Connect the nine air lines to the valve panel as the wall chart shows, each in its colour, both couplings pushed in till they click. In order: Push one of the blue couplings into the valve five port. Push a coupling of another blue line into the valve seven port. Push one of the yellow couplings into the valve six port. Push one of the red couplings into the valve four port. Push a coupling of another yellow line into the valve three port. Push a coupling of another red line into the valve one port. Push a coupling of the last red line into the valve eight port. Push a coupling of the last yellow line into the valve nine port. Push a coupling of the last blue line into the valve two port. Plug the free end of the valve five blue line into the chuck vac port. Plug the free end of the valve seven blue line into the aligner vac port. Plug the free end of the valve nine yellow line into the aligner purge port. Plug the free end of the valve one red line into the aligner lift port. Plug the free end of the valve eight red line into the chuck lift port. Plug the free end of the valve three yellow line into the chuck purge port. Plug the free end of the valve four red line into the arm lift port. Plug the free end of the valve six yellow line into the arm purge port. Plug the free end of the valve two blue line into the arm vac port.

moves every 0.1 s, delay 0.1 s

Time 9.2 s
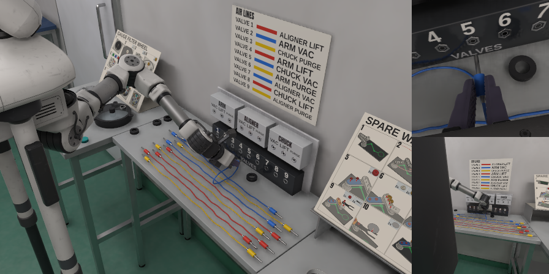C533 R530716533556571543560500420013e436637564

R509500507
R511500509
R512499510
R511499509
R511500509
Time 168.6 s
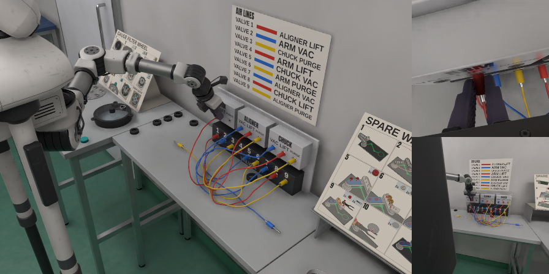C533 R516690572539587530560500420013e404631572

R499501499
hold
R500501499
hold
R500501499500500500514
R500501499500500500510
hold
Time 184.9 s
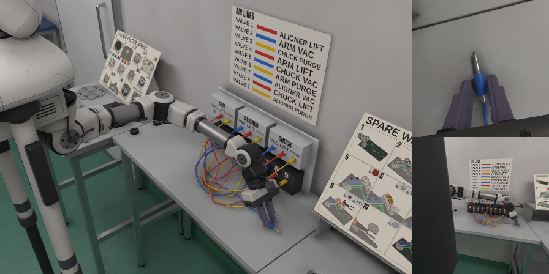C533 R551726464530587460420500440020e463662544

hold
R500501500500500500480
hold
hold
hold
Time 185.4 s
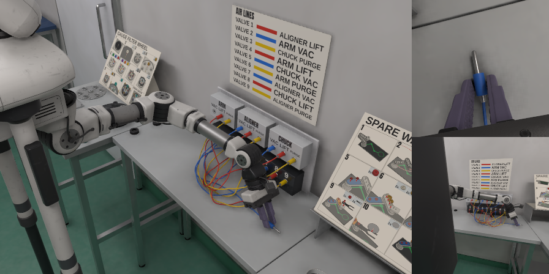C533 R551726464530587460420500440013e463662544

hold
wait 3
R500486501500498500500
R501469502500496500500
R502454506500493500500
R502449510500489500500
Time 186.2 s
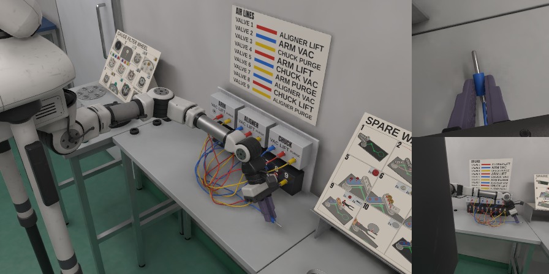C533 R551718465532587461423500437013e462659545

R502447515500486500500
R501449519500484501500
R499454525500483501500
R494460529500482500500
R487470537500481500500
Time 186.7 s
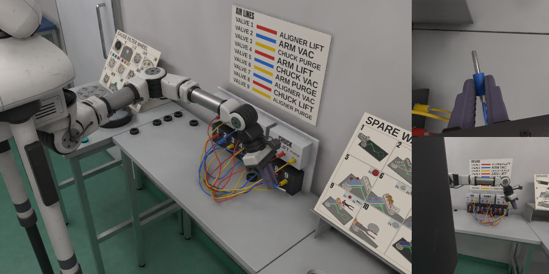C533 R551689477542587473446500416013e456639551

R481480542500481500500
R477490546500482500500
R474496547500483500500
R472499548500484500500
R472499548500484501500
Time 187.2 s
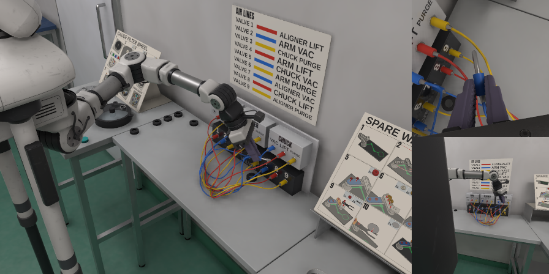C533 R541684498549586486473500404013e441632560

R472500548500483501500
R472500548501483500500
R471500548501483500500
R471499548500484500500
R471499548500484501500
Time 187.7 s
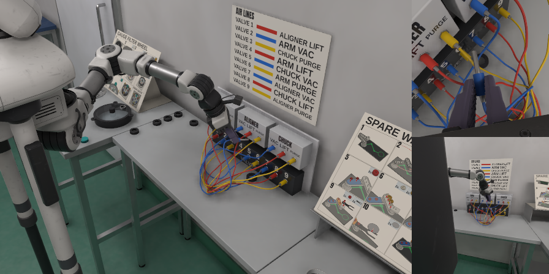C533 R526684524550586502504500400013e420629569

R471499549500483501500
R471499548500483500500
R471499548500483500500
R471499548501483501500
R471500548501483501500
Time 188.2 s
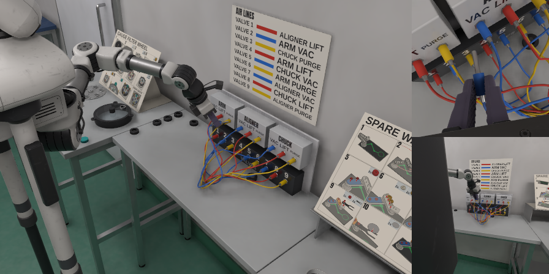C533 R510683553546587518537500407013e396627571

R473504548500484500500
R476509547500484500500
R484517537501487500500
R493521525501491500500
R499514513
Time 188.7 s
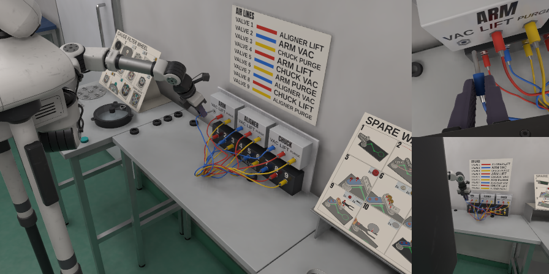C533 R500689574540586530559500419013e387630572

hold
R500500500
hold
hold
hold
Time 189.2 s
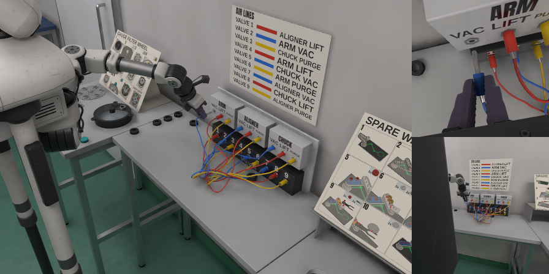C533 R500690575540586530560500420013e387630572

hold
hold
hold
hold
hold
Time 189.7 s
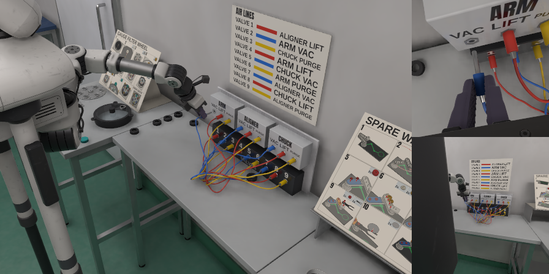C533 R500690575540586530560500420013e387630572

hold
hold
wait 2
R501500500
R502501501499500501500
R506501504
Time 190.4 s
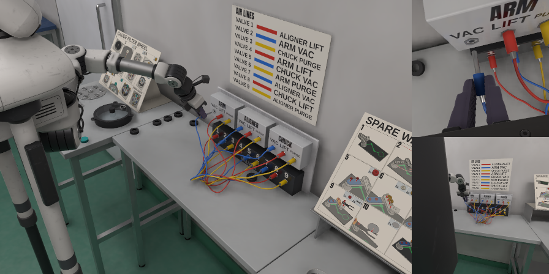C533 R501690575540586530560500420013e388630572

R509500507
R511500508
R511500509
R513500510501500499500
R514502510
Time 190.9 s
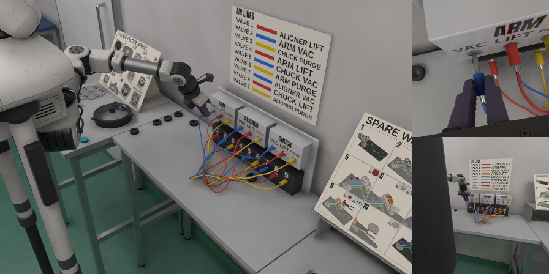C533 R504690578539587529560500420013e391631572

R512502509
R512502510
R510502508
hold
hold
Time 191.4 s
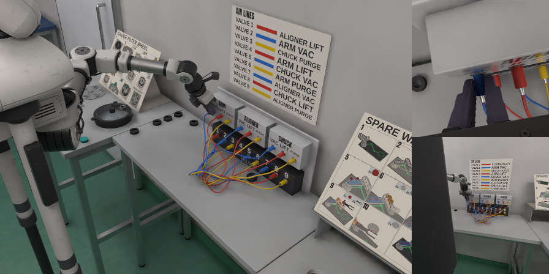C533 R509690582539587530560500420013e396632572

R502501501
R499501499
hold
hold
R499501499500500500517
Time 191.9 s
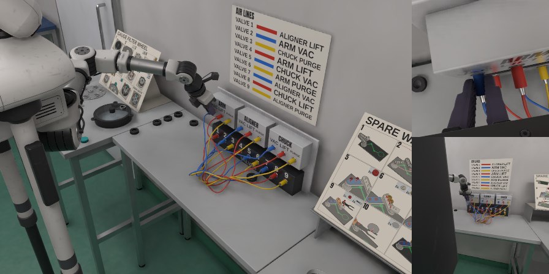C533 R509690582540587530560500420013e395632573

hold
hold
hold
hold
hold
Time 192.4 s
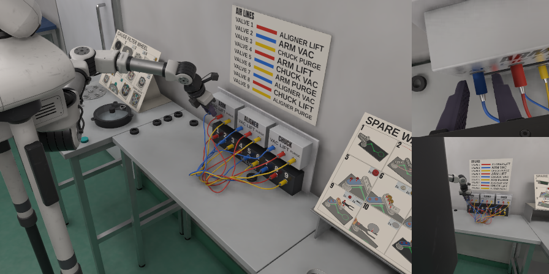C533 R509691581540587530560500420030e395632573

R499498500
R495488496
R490478492500500500540
R484472487
R479471483
R474474479
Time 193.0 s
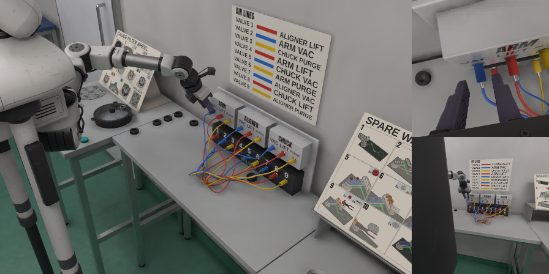C533 R505683578540587530560500420030e391627571

R469477475
R467478474
R468479474
R474483478
R481488484
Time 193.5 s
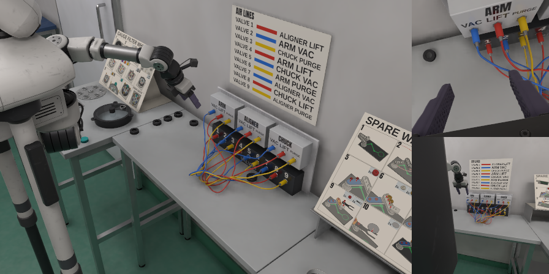C533 R487669565540586531560500420070e373618566

R489494492
R496498497
hold
hold
hold
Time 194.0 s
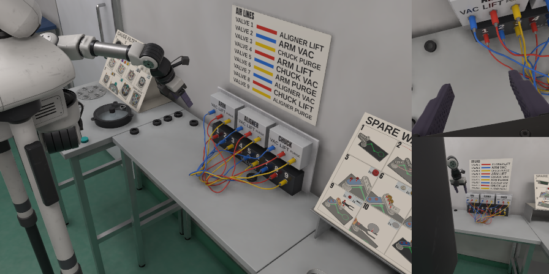C533 R483667562540587530560500420070e371617565

hold
hold
hold
hold
hold
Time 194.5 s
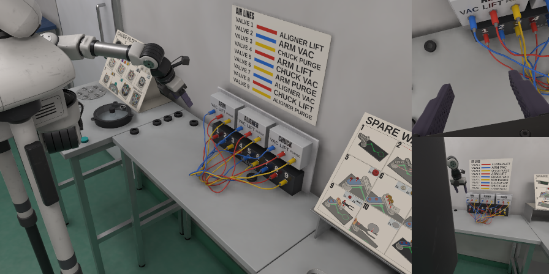C533 R483667562540587530560500420070e371617565

hold
hold
hold
hold
hold
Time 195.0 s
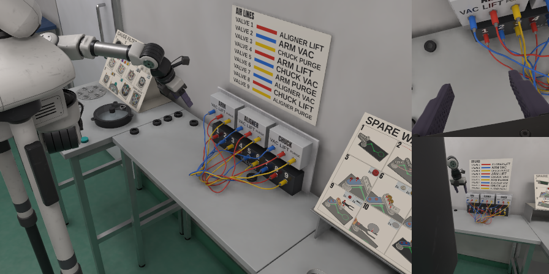C533 R483667562540587530560500420070e371617565

done
